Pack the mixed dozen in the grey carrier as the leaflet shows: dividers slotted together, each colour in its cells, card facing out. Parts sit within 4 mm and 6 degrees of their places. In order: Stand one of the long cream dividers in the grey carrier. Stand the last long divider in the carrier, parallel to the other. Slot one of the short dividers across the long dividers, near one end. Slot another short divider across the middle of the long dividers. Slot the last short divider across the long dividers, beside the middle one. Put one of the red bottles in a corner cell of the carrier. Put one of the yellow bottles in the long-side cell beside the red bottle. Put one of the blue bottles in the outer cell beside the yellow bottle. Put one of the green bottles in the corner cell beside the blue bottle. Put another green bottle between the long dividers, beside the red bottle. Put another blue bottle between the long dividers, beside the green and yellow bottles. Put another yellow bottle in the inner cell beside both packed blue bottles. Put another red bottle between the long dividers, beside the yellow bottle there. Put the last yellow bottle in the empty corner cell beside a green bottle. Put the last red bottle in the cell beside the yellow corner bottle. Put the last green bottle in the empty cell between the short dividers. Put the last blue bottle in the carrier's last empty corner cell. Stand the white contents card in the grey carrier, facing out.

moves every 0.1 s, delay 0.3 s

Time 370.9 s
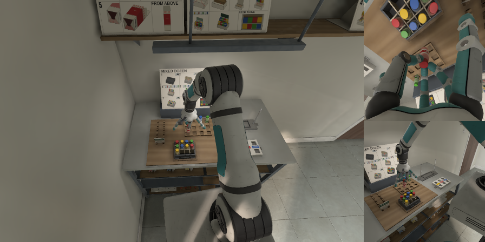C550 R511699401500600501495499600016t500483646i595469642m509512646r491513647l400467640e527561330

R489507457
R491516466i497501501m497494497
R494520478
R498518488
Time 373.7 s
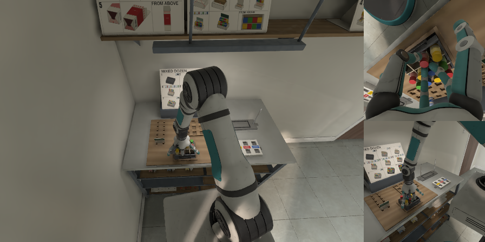C550 R502720371503600500495500600026t500478647i590471644m512516647r488517647l399467639e517565330

R517480523i511497492m502503500l494498495
R524487535i508498494l495499496
R530492543i505498496l498499498
R532494544500500501500r499500499l499500499
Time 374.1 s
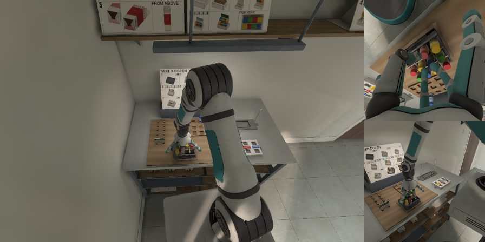C550 R505712375503600500495500600031t500476647i606465635m514518646r486519647l391465633e521561328

R532496544
R531497544i502500498
R531498544
R531499545
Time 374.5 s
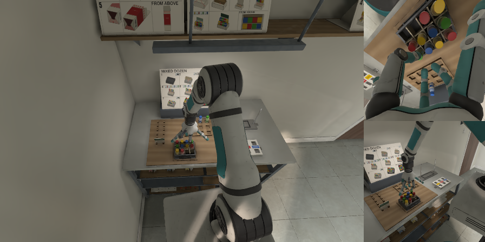C550 R517709394501600500495500600033t500475647i611464631m514520647r486520647l388464630e530566334

R531500545i503499497
R531502544
R532503544501500501500
R532504544
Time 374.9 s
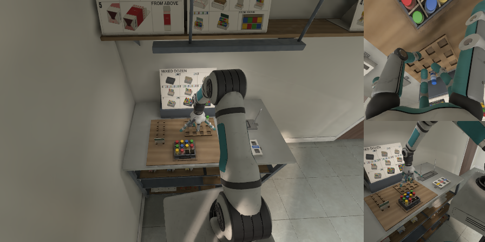C550 R530709414501600499495501600033t500475647i611464631m514520647r485520646l387464629e537576342

R530506542i502499498
R526509538
R520512529i501499499
R512515516501500500500
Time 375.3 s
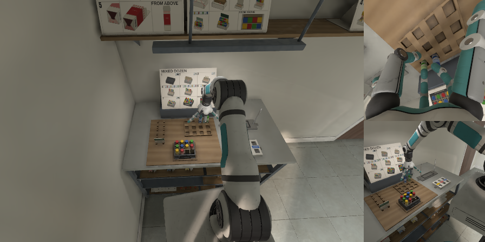C550 R544711434500600499495501600033t500475647i612464630m514520647r485520646l387464629e544594350

R505512506
R501505502
R500500500
hold
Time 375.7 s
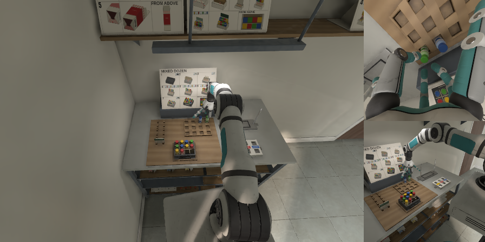C550 R551717445500600499495501600033t500475647i613463629m514520647r485520646l387464629e546609353

hold
R500505499t500502500m499498500r502498500
R500511498t500504498i499501501m498498499r501499499l501500501
R500510498t500502500i500501500m499499500r501500500l500499500
